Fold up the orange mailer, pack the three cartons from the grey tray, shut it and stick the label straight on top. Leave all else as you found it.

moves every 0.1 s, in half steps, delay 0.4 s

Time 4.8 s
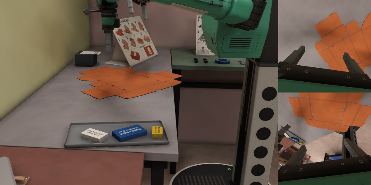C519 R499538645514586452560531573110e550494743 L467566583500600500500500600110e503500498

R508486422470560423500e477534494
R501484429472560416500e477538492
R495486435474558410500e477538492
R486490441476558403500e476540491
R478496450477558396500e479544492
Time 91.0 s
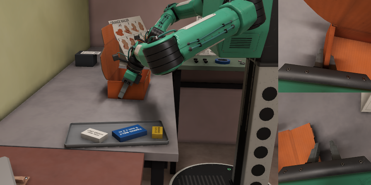C519 R500612673459590514526496597029e554541747 L479616568459591505512500599009e516550476

R497492463463494507500
R496498459463490507500
R490498461465486509500
R490496459469484507522
R488482460473488506500
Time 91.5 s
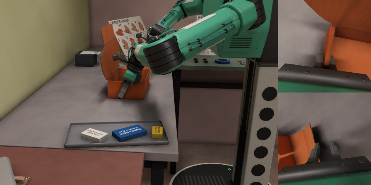C519 R499609668453587484524530592030e568535753 L479616568459591505512500599009e516550476

R486466462478494503524
R483460459477498501500
R479460446471500502504
R477470438466500506500
R481482437466502506500e471528488
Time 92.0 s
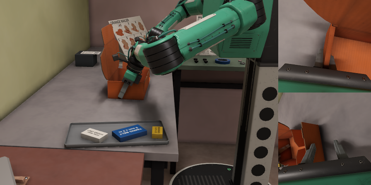C519 R497608659451576457512555582052e573535754 L479616568459591504511500599009e516550476

R484492436476502503500e461534483
R485496429
R485500429508500500500
R484500436525502499500
R489500449533504498500
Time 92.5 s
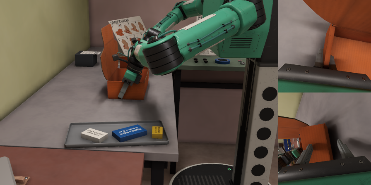C519 R492599644449558437509577563070e568538753 L479616568459591504510501599009e516551476

R491502463537504497495
R494506475537504497500
R495508483537504499492
R497512490537504499500e432504450
R499514496537502499495e436498449
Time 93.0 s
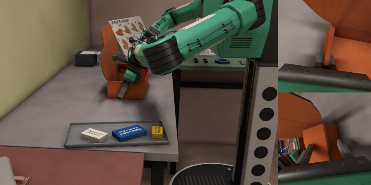C519 R488599628449568447511566574070e550549743 L479616568459591504510500599009e516550476

R499516496537502499500e438498448
R499518498537502499494
R500522500537502499500
R500530500537500497490
R498538507534500496484
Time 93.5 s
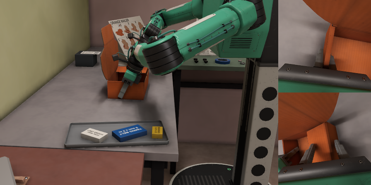C519 R487601624448582474514538592056e532551731 L479616568459591504511500599009e516550476

R497552511528500496490
R496548514516500497485
R499526517506500498475
R500514513
hold
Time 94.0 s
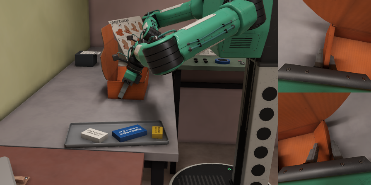C519 R486608626449586504515504599032e519552717 L479616568459591504511501599009e516550476

R499508502
R499506504
R499506504500504500497
R499506502500504500497
R499506502498504501497
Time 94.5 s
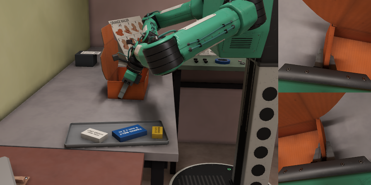C519 R486611629450586507514499599009e519553716 L479616568459591504511500599009e516551476

R499506502498504501497
hold
hold
hold
R499508502e500498500
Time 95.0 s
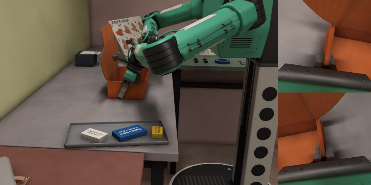C519 R486611629450586508513499599009e519553716 L479616568459591504511500599009e516551476

R498510501
R500512500
R500514500
R500516500
R500526500
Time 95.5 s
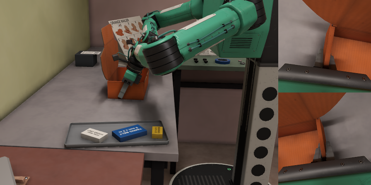C519 R486611629450586508513499599008e519552716 L479616568459591504511500599009e516550476

R500538500
R500550500
R500560500498504499507
R500564500
R498558501499502498507
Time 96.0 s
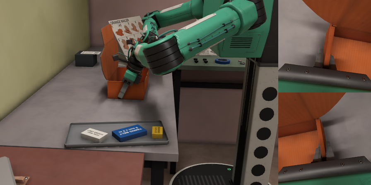C519 R486612629450586508514499599009e519552716 L479616568458591504511500599009e516550476

R496554499
R496502499500500500500 L498502501500500500500
R496502499500500500500
hold
L506502500
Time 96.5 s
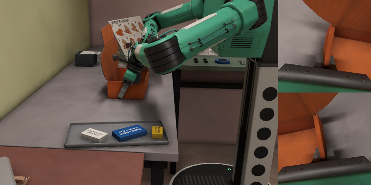C519 R487616629454588508514499599010e519554716 L479616568458591504511500599009e516550477

hold
R504502499499502504525 L504502501500500500526
L504500501
R502500499 L502498499
L502498499
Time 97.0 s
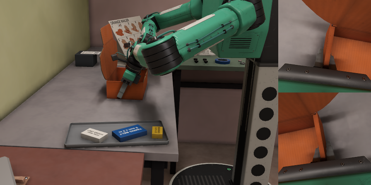C519 R486615629455589508514498599010e519554716 L478616568459591504511501599009e516550476

L502498499
R508492500 L506490498
R513476500 L510476497
R522454497499500496500e493476504 L520456498499500498500
R534434496498498486500e491466505 L532440496500500494500
